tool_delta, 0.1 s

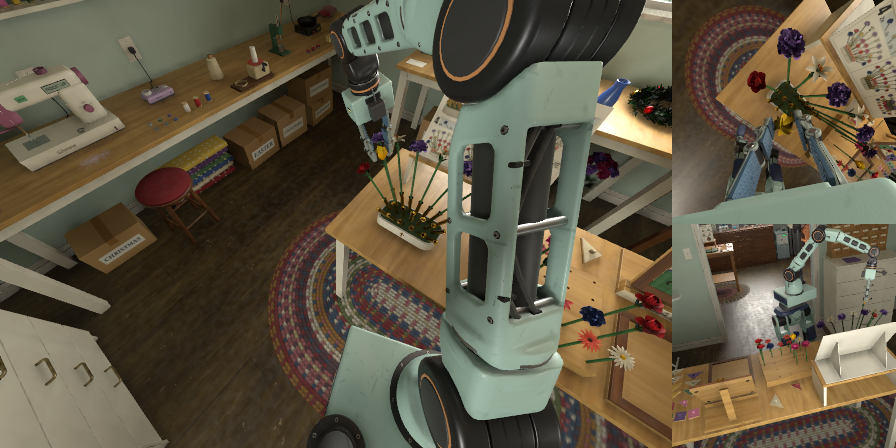R 120 440 549, 32 95 6, 87 -32 37, 35. Base. Camera 787, 0 82 57, 100 0 0

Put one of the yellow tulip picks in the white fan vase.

R522491507496499498494 B500500500
